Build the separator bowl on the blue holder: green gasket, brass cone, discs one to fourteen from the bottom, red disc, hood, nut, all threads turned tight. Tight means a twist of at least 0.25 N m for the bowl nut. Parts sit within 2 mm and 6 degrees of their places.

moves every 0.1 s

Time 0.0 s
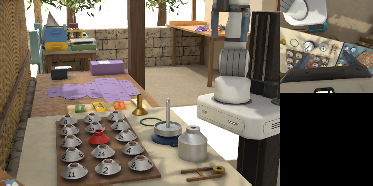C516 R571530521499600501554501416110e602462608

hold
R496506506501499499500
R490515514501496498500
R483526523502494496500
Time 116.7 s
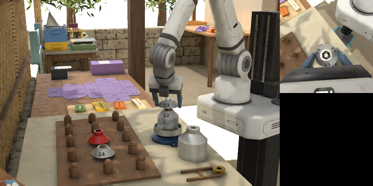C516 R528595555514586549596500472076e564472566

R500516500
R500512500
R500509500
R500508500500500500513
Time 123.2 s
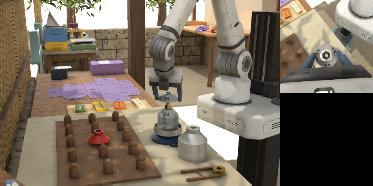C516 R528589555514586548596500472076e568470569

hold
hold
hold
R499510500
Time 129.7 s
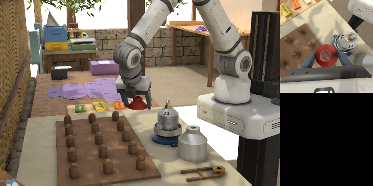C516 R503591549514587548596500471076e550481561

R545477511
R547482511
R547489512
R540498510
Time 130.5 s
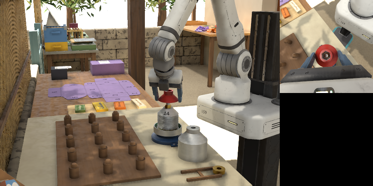C516 R528589555515587548596499472076e568470569

hold
R500500500
hold
R500501500
R500508500500501500500
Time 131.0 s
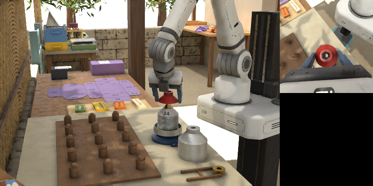C516 R528590555515587548596499472076e567470569

R500515501
R500519500
R500519500
R500516500
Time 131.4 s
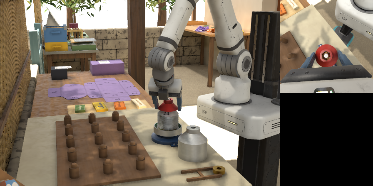C516 R528598555515587548596499471076e563473565

R500511501500500501513
R500505501
R500502500
hold
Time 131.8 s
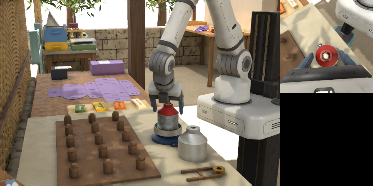C516 R528600555514587548596500471089e561474564

hold
hold
R500486500
R502473497500500500477
R509473483
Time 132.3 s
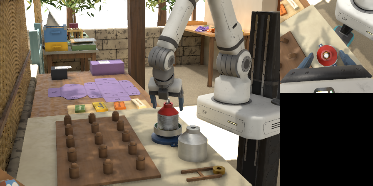C516 R528595555514587548596500471089e565472566

R517482468
R521493456
R524501453500499499500
R524506452
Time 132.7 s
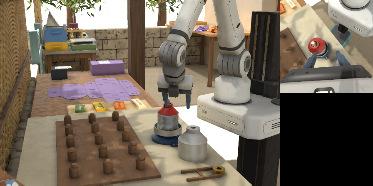C516 R536590538514587548596500472066e569473560

R524508452
R521508457
R518508465500500500500
R510510480
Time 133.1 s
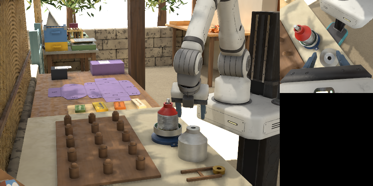C516 R545593520514586548596500472066e571477549

R504511492
R500508499
hold
hold
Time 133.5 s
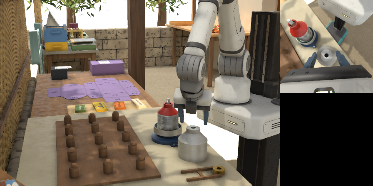C516 R546597518514587548596500472066e570479546

hold
R499508500
R498515500
R499516500
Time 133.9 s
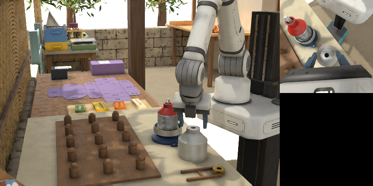C516 R545601518514587548596500472066e569481545

R500511500
R500506500
hold
hold
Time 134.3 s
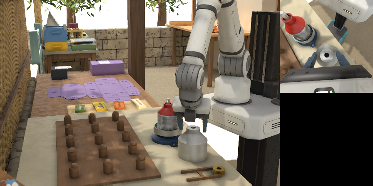C516 R545603518514587548596500472066e568482543

R500499500500500500467
hold
hold
hold
hold
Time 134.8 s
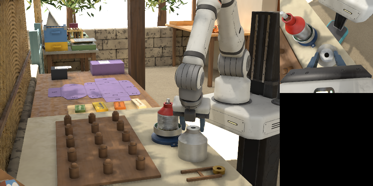C516 R545603518514587548596500472045e568482543

hold
hold
hold
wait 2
R500486502
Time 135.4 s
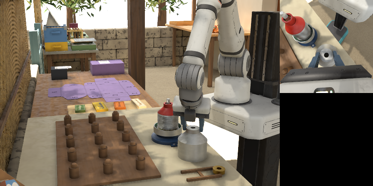C516 R545603518514587548596500472044e568482543

R498471505
R494458514
R489452522
R487450526
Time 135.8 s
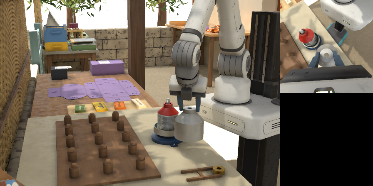C516 R542585525514587548596500472044e572475554

R486451528
R486453530
R485456531
R482464535
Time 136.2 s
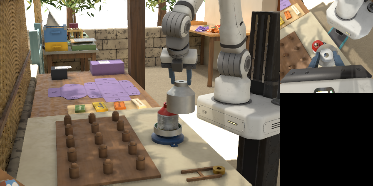C516 R536566538514587548596500472044e577467570

R480474540
R480486540
R482496535
R489505522
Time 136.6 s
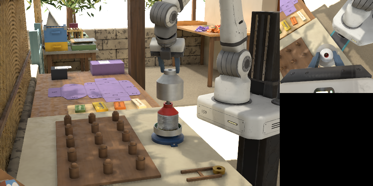C516 R528561554514587548596500472043e580464579

R495510509
R499507501
hold
hold
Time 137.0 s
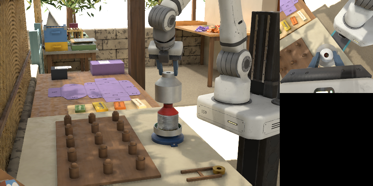C516 R528564555514587548596500472043e579465579

R501511500499500500500
R500524500
R500535500
R500540500
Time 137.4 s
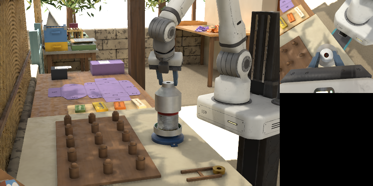C516 R528576555514587547596500472043e575466576

R501537500
R500529500
R500519500
R500513500
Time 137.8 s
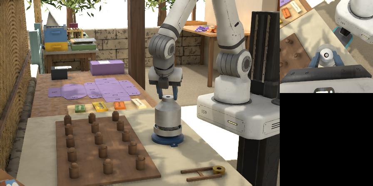C516 R528587555514587547596500472043e569469570

R500509500
R501508500
R501507500
R500506500500500501519
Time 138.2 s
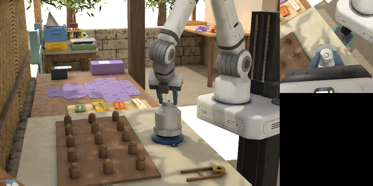C516 R528591555514587547596500472043e567471568

R500503500
hold
hold
hold
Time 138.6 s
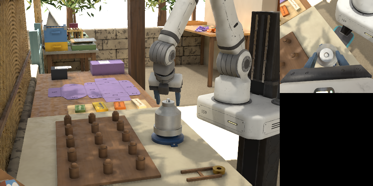C516 R528592555513587547596501472062e566471568

hold
hold
hold
R501488497499499500490
R504479492498498500500
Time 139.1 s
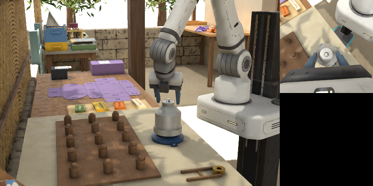C516 R528589554513588547596500473057e568470568

R513485477495495501500
R520500461492491502500
R523513454490490502500
R524519454490490501500
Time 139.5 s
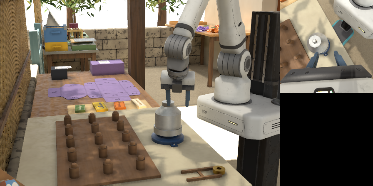C516 R536590538505593537599501485052e574469567

R523521455490490501500
R523522454489490500500
R523522454489490500500
R524522455489490500500
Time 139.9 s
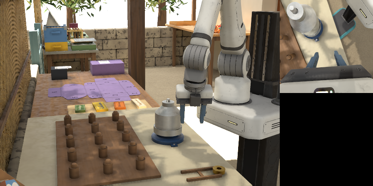C516 R546599518500597524600500500052e576471559

R524523454489490500500
R523523453489490499500
R523522453489489498500
R522522455490490498500
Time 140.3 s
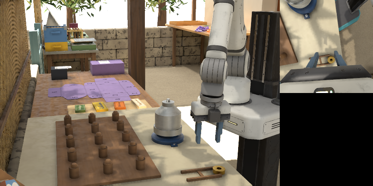C516 R556608499499600509599500516052e578476548

R520520461491491498500
R516518468492493498500
R509515481495496499500
R503512493
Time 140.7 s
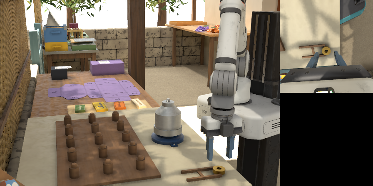C516 R561616488500600501597500524052e579481539

R500507499
R500502500499500500500
R500500500
hold
hold
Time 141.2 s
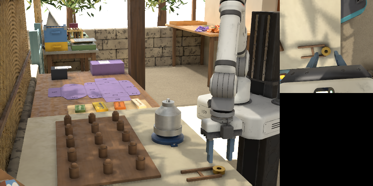C516 R561617488500600500597500524052e579482538

R500503500500504500500
R500507499500508500500
R500513499500509500500
R500518499500508500500
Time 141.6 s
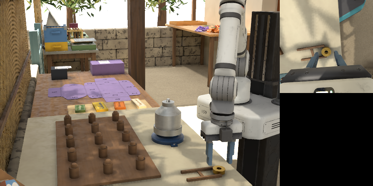C516 R561620487500600500599500515052e578484536

R500518499500505500500
R500513499
R500506500500501500500
hold
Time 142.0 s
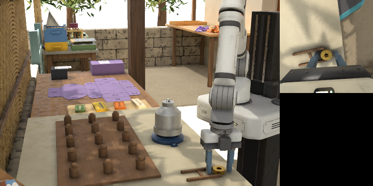C516 R561626487500600500599500510052e577487533

hold
R500500500500500500473
hold
hold
hold
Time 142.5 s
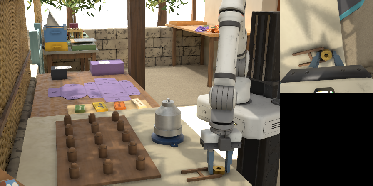C516 R561626487500600500599500510037e577487532

hold
hold
hold
hold
R500487500
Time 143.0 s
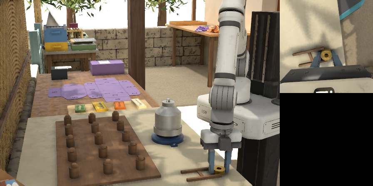C516 R561625487500600500599500510036e577487532

R499472502500499500500
R496462508500495500500
R492460516500490500500
R488468523500485500500
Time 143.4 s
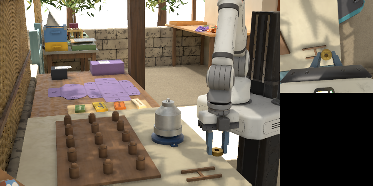C516 R559610491500600500598500520036e579479543

R486478529500483500500
R485484530500482500500
R485484530501481500500
R485483530501481500500
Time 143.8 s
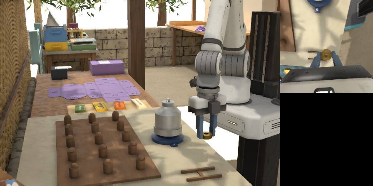C516 R553603504500600500589500546036e579472555

R485484530500481500500
R484484530500481500500
R484484530500481501500
R485483530500481501500
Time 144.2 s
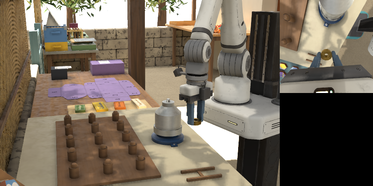C516 R546596517500600499573500569036e580467567

R485483530501481500500
R484484530501481500500
R484484530500481500500
R485484530500481500500
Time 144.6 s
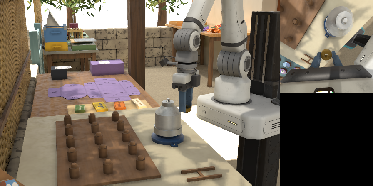C516 R540589530501600500551500586036e582464578

R485483530500481501500
R485484530501481501500
R485484530501482501500
R485484530500482500500
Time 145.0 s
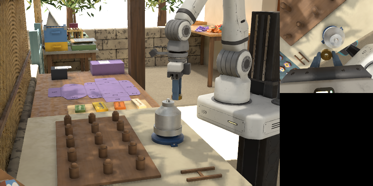C516 R533582543500600500526500597036e587462586

R485484529500481500500
R486486526501483500500
R489489521501486501500
R493498512500492501500
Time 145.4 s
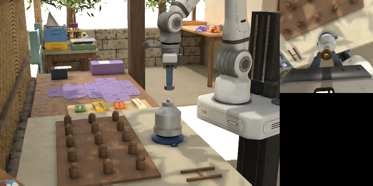C516 R528577553500600501503499600036e591462592

R497506505500497500500
R499507501
hold
hold
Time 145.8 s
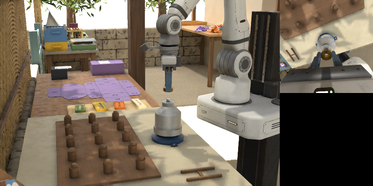C516 R528579554500600501502499600036e589462591

hold
R500500499
hold
hold
hold
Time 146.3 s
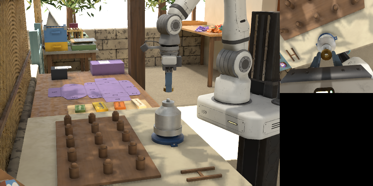C516 R528579554500600501502499600036e589462591

R500508500
R500516500
R500518499
R500514500
